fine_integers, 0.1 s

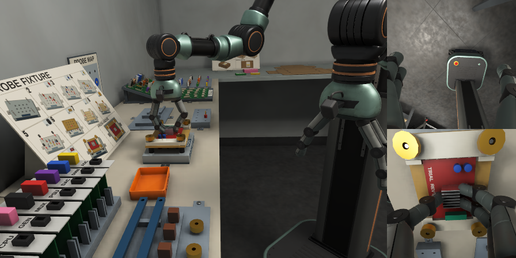R 547 -285 77, 0 0 -100, 74 -67 0, 19, tips 0 -19 145, 12 17 146, -12 17 146. L 484 183 114, 0 0 -100, 0 -100 0, 126, tips 0 75 145, 12 -74 147, -12 -74 147. Base. Camera 941 367 348, -56 -75 -35, -79 61 -5
54704,-28467,7672,28738,12676,36,1876,0,-1882,14455,1152,1708,14618,-1151,1700,14625,48407,18289,11411,-31416,3,31,12610,0,7515,14544,1152,-7409,14653,-1151,-7409,14653,0,0,0

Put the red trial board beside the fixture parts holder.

54676,-28507,8352,28729,12675,35,390,0,-437,13860,1152,519,14228,-1152,591,14192,48392,18308,11408,-31420,3,15,12610,0,7515,14544,1151,-7410,14652,-1151,-7410,14652,2,-7,4
